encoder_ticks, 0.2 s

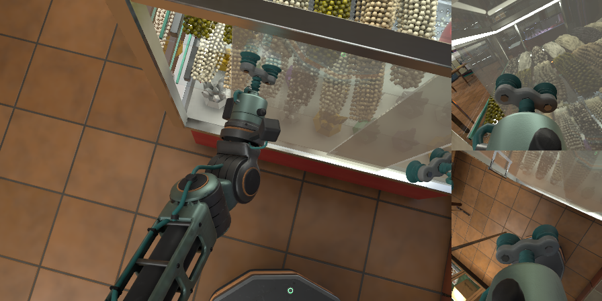R joints 158 -8 -63 138 -58 -22 159, 381 -377 1079, 43 22 -88, -7 -96 -28, 40. L joints 113 -21 37 75 -14 45 104, 646 -261 1045, 71 -70 1, -54 -56 -63, 0. Torso joints 641. Camera 453 -86 1706, 15 -8 -99, -51 -86 0
3844,1955,1326,3619,1385,1798,3852,40,3339,1814,2470,2900,1889,2560,3236,0,641

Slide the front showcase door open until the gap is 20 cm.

3845,1954,1325,3620,1385,1798,3851,40,3342,1790,2516,2917,1931,2581,3233,0,641
